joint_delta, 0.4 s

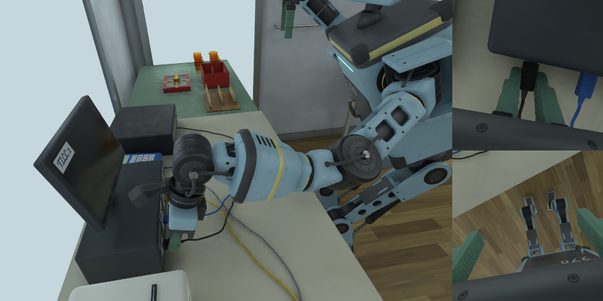R joints 159 3 -81 79 -53 105 -96, 382 46 371, 0 0 -100, 0 -100 0, 110. L joints 97 48 -36 49 53 -88 2, 643 585 61, 28 7 -96, 24 -97 0, 17. Torso joints 355. Camera 493 940 528, 8 -83 -56, -100 -7 -3

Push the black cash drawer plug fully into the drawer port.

R498498498495498501496500 L493497505502493542502483
